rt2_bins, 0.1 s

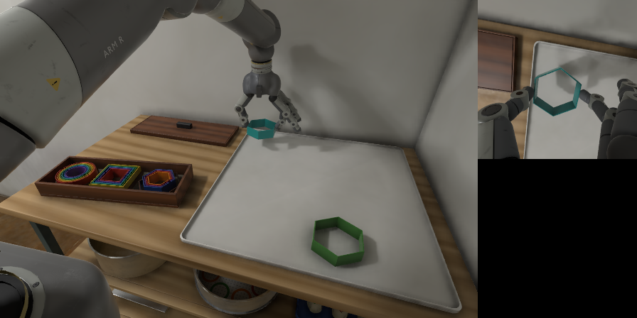R 815 -150 89, 13 -2 -99, 4 -100 3, 85, tips 0 -56 176, 30 113 166, 0 52 178, -30 113 166. Base. Camera 15 -272 458, 82 21 -53, 24 -97 -2

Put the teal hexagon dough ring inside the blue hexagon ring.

0 115 138 133 128 128 136 138 128 128 128 128 127 129 128 127 127 128 127 129 128 128 128
